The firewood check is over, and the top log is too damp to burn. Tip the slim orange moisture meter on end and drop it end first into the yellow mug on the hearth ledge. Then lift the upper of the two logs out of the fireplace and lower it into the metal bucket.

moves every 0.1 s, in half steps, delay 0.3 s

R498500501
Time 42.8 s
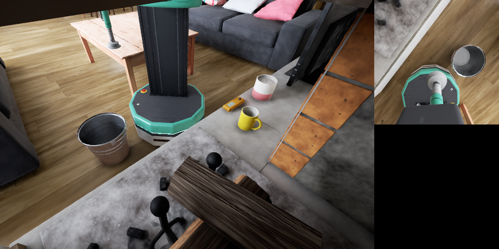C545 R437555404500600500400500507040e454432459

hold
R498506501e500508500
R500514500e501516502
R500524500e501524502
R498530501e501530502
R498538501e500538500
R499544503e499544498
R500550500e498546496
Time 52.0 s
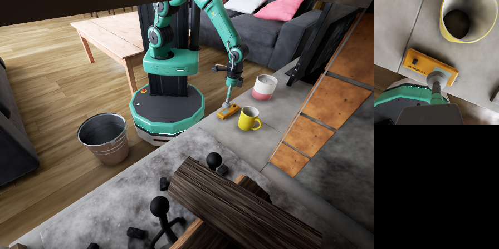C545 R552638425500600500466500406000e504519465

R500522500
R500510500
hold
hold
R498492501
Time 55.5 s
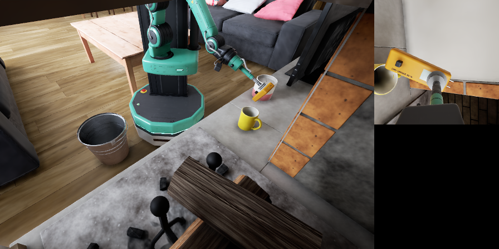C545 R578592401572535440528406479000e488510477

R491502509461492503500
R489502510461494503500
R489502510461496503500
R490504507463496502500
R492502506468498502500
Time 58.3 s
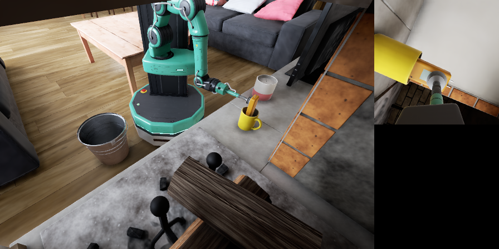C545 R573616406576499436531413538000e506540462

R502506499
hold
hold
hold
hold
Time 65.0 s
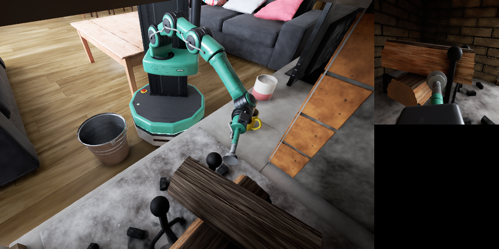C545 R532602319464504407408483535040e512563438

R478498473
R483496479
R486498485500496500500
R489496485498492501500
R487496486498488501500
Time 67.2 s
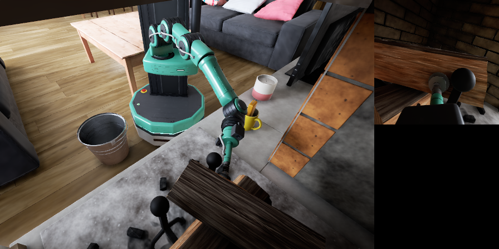C545 R524596301472506404412459523000e504565430

R497464495504498531500
R492456497501496530500
R484444499500496527500
R472428502497496517500
R462420509496496506500
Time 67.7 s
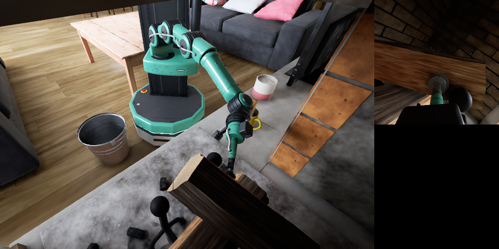C545 R525590300471507405425436518000e505563430

R453424513494496501500
R451430513
R456430510495496504500
R463422507497496512500
R475426503498498519500
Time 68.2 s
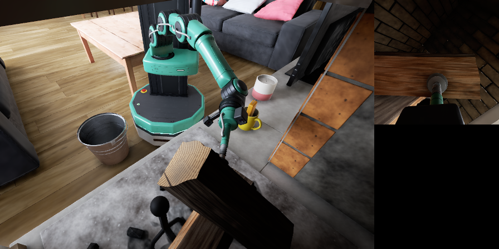C545 R517577302472506404434426515000e500547433

R488438499500498524500
R497454495501498526500
R499462494500498524500
R498470496498500519500
R498472496496500515500
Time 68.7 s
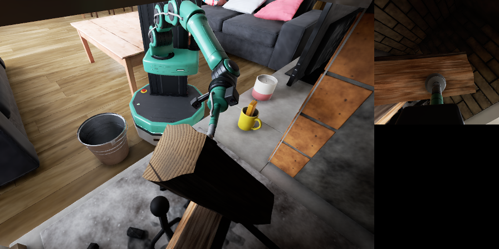C545 R511564304473507404443418510000e495535437

hold
hold
hold
R504482498495500504500
R512482497495500509500
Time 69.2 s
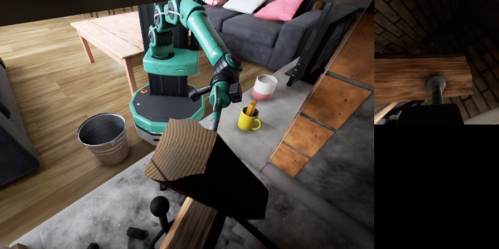C545 R511560303473506404455411507000e495535437

R529480495494498516500
R543478493495498522500
R555474494497496526500
R557472495496494529500
R558468497494492529500
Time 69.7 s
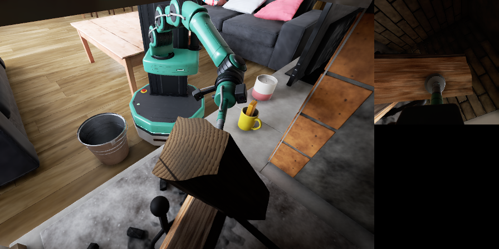C545 R515559303473504404462408507000e496536436

R559466498494492529500
R556462502493490528500
R555458505491488528500
R552456511491488527500
R552454515491486527500
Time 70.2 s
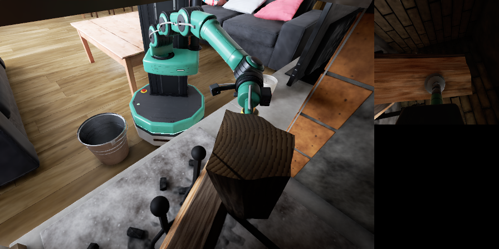C545 R530557302477500403486401504000e503543435

R547448524490484525500
R545440534489482523500
R534438552490480520500
R520440570489480514500
R499452587491484509500
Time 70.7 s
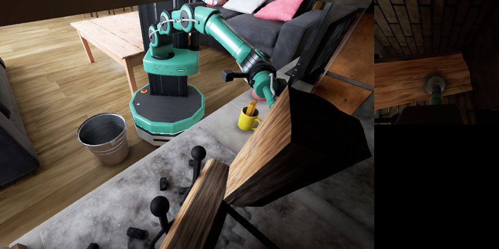C545 R544549307489493401510401506000e506541438

R484464592491488504500
R474476594492490502500
R473478593491490500500
R476478580491492500500
R478478566491494500500
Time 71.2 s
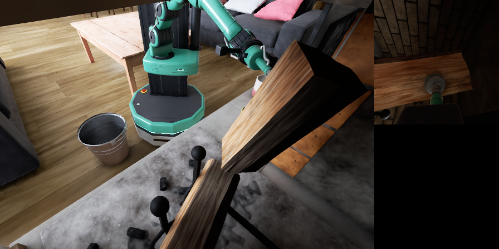C545 R545541331505491400517402509000e496517456

R483482544
R490482525491496500500
R495482509
hold
hold
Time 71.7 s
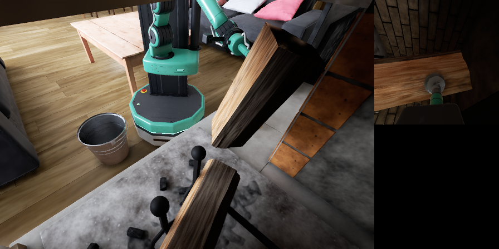C545 R541541347510491401516402510000e489509467

R496486497489498501500
hold
R496486497490498503500
R497486499490498503500
hold
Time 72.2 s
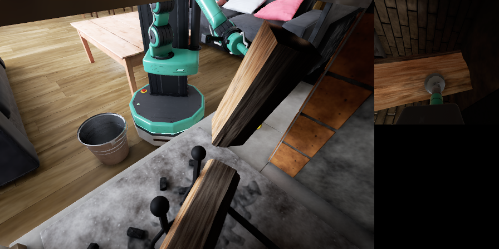C545 R541540347510490401516402512000e489509468

hold
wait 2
R496482497
R496480497
R496478495
R496480497
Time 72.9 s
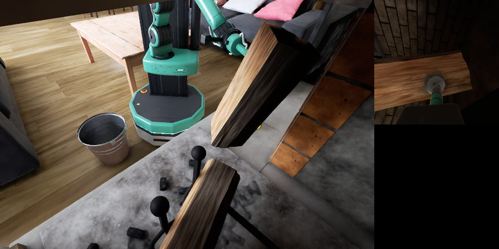C545 R541540347511489401517402513000e489509467

hold
hold
R491486500491500500500
R481488502491502500500
R466494507490506498500
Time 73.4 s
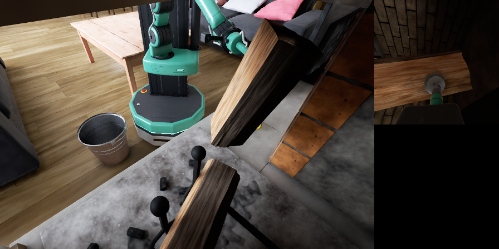C545 R540539347511489401517402513000e488509468

R452500512492508497500
R434506516492512497500
R417508522491516495500
R404512526491520495500
R398516527493522495500
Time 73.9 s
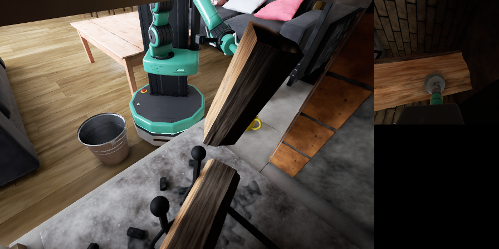C545 R533541349505489401516402512000e487508469

R392520529492524493500
R392520529490524494500e485502514
R393522531491526495500e487504511
R394522533492526497500
R395524535490526498500
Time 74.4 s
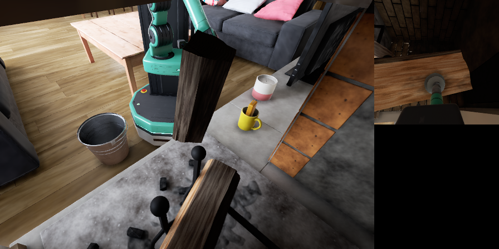C545 R508549357484488402512401510000e482507473

R397526536490524498500
R396530537491524500500
R396530538494526501500
R397530540494526501500
R402532540492526502500
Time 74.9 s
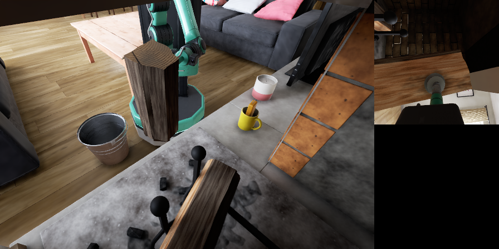C545 R482558366461488409509401509000e479508474

R400534541492526502500
R400536541495526503500
R402534545495526504500
R404536546495526504500
R405536548495526504500
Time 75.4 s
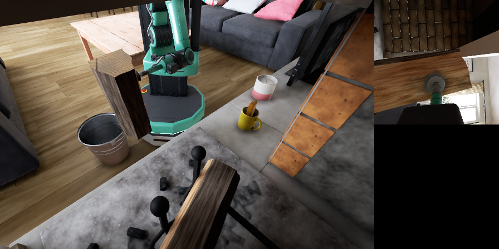C545 R453569377438489422509401508000e477511469

R406538549495526504500
R408538553496528506500
R412538553496526506500
R414538557496526506500
R415540558498526505500
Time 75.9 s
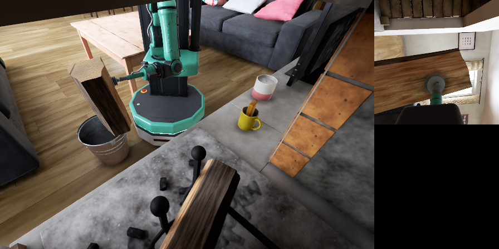C545 R431580388422489438510401506000e475515462

R417542562498526505500
R420542565498526505500
R423544570498526505500
R427542570500524504500
R429542574500524504500
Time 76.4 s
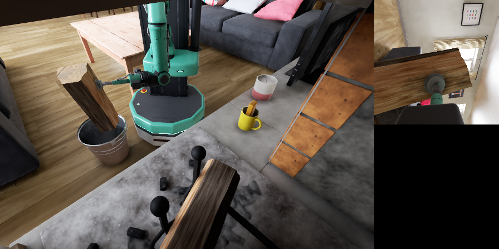C545 R409593403409489459511401504000e469523452

R432542575501524506500
R436540570501524506500
R442536565501522506500
R454526553501516506500
R463518544501512506500
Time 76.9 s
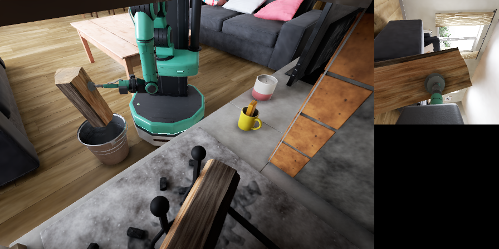C545 R390606420402490481510401501000e459533444

R477508531501508506500
R487502519501504506500
R494496510
R495492504499500507500
hold
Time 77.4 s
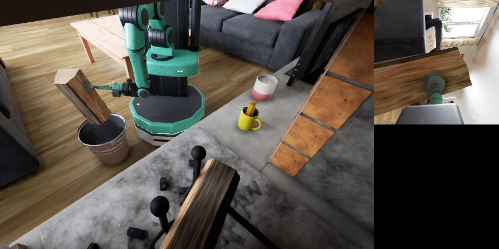C545 R380614431401490495510401499000e449541442

R500490500502498508500
R499492503504498509500
R499500503
R499508503503498507500
R499528503502498504500
